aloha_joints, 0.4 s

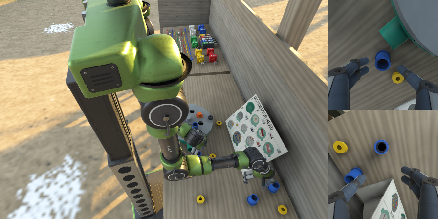R joints 9 -3 93 -16 -53 -154, 505 -312 937, 1 0 -100, -87 49 -1, 79, tips 0 -49 145, 12 48 147, -12 48 147. L joints -61 -5 90 -40 -87 -85, 307 -42 901, -1 0 -100, 86 52 0, 63, tips 0 40 146, 12 -40 147, -12 -39 147. Torso joints 827. Base. Camera 16 -561 1888, 13 68 -72, 96 -26 -7
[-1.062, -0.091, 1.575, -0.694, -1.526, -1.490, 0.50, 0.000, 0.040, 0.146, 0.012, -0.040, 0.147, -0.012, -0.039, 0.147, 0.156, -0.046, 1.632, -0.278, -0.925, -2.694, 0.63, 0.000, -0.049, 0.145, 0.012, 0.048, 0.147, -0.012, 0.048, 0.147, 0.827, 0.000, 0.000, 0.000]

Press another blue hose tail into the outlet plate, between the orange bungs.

[-1.064, -0.077, 1.485, -0.697, -1.468, -1.441, 0.24, 0.000, 0.022, 0.146, 0.012, -0.022, 0.147, -0.012, -0.022, 0.147, 0.156, -0.046, 1.632, -0.278, -0.925, -2.694, 0.63, 0.000, -0.048, 0.145, 0.012, 0.047, 0.147, -0.012, 0.048, 0.147, 0.827, 0.000, 0.000, 0.000]
